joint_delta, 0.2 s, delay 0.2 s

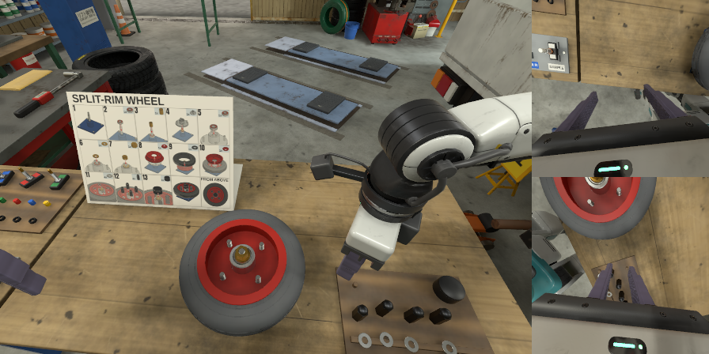R joints 110 53 -109 138 -84 79 -147, 301 -186 967, 0 1 -100, 76 -66 0, 36. L joints 116 85 -108 127 97 -95 43, 329 361 1002, 0 0 -100, 1 -100 0, 104. Torso joints 394. Base. Camera 149 -13 1363, 68 -11 -72, -16 -99 0

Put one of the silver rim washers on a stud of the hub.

R501499500501500501503500 L501500501501501499502500 B484501456
